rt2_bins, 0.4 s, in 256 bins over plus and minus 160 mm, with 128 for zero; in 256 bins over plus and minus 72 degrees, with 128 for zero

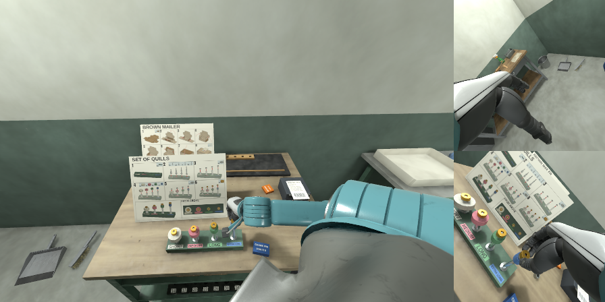R 306 -329 975, 0 1 -100, 89 -47 0, 13, tips 15 33 124, 24 62 125, 6 61 124. L 329 461 1231, 1 0 -100, -87 -50 -1, 96, tips 15 12 123, 21 -106 124, 4 -106 125. Base. Head -46 36. Camera 86 -63 1541, 56 -58 -59, -72 -70 0

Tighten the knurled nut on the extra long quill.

0 128 128 128 128 128 92 255 128 128 128 128 129 128 127 129 128 128 128 128 128 128 128 0 128 128 128 128 128 128 128 128 128 128 128 128 128 128
